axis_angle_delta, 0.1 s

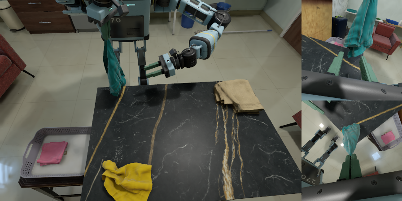R 491 -22 1132, -9 -14 -99, 89 -46 -1, 2. L 486 132 932, 15 -96 -24, -99 -16 0, 40. Base. Camera 1043 102 1471, -58 5 -81, 7 100 1

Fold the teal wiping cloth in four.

right position: -0.1 0.0 0.0; rotation: -0.07 0.03 -1.00 6.5; gripper: 0.1
left position: -0.2 -0.3 -0.3; rotation: 0.00 0.00 1.00 2.5
